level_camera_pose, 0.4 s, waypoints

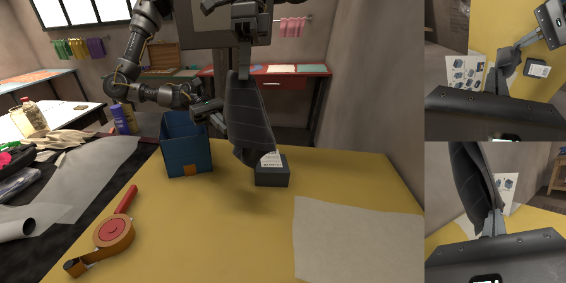R 15 272 480, 49 20 -85, -87 -1 -50, 2. L 61 120 448, -10 94 -33, 27 34 90, 2. Base. Camera 1366, -4 54 84, 100 8 0
R504568370549520415413499450002 L515530362490594467527534590002 B500500500

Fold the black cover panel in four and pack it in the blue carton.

R494561372558529423420500440000 L515530362490594467528534590005 B500500501
